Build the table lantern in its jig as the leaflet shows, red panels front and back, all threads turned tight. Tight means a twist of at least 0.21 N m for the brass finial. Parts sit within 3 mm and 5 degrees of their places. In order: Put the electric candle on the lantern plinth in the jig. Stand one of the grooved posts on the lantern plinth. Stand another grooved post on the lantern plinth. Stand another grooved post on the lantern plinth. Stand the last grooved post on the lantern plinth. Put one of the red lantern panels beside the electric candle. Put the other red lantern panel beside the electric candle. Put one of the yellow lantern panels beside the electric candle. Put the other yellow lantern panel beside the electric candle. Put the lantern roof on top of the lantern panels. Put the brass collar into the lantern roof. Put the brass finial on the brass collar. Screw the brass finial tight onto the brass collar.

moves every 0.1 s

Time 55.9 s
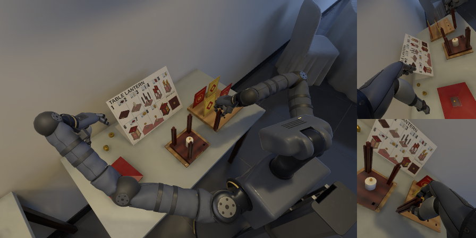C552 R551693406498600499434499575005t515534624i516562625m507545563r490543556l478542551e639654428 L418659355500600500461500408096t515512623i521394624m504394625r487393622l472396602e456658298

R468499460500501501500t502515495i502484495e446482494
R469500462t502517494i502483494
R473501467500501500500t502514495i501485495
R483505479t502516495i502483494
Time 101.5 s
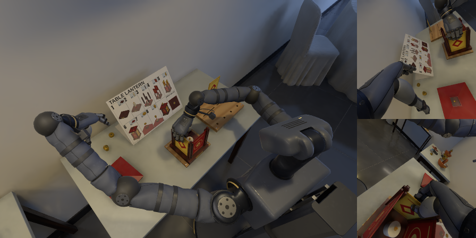C552 R505704375496600497438495422000t516538624i521554625m504552625r488551621l473551609e593673421 L418659355500600500461500408096t515512623i521394624m504394625r487393622l472396602e456658298

Rt500498500i500503500m500503500r500504500l500503500
Rt500497500i500504500m500504500r500505500l500505500
Rt500492500i500508500m500510500r500508500l499512500
Rt500494500r500509500
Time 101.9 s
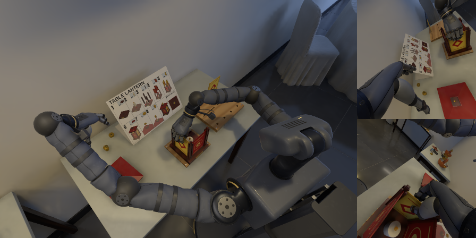C552 R505704375497600497438495422008t515535624i521558625m504556625r488556621l473555609e593673421 L418659355500600500461500408096t515512623i521394624m504394625r487393622l472396602e456658298

Rr500508501l500508500
Rl500504500
R500498500
R501490500
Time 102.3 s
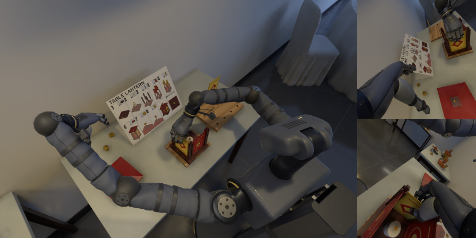C552 R505704375497600497438495422019t516530624i521564625m504564625r488565622l473566609e593673421 L418659355500600500461500408096t515512623i521394624m504394625r487393622l472396602e456658298

R501480501e500486499
R501472501
R502469503500501500500t499498500i500502500m500502500r500502500l500502500
R508474515500504500500
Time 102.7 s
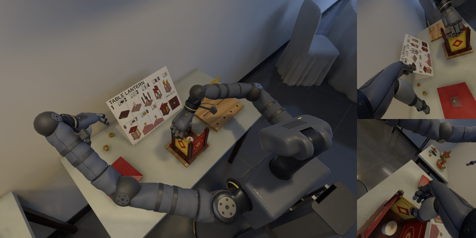C552 R505693376497600497437495422020t515529624i521565625m504565625r488565622l473567609e593666421 L418659355500600500461500408096t515512623i521394624m504394625r487393622l472396602e456658298

R513481528500508500500
R516489532499513500500t500499500
R515493532500517500500e531493512
R516496533500518500500e533491511
